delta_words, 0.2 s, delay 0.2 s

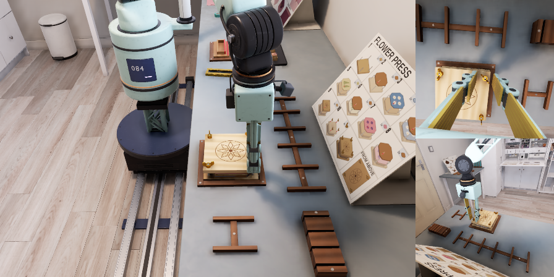R 93 598 607, 4 100 -1, -8 0 -100, 42. Base. Camera 674, -3 65 76, 100 4 0

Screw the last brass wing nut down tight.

R right 2 down 1 near 1 ccw 2 tipleft 2 B500500500
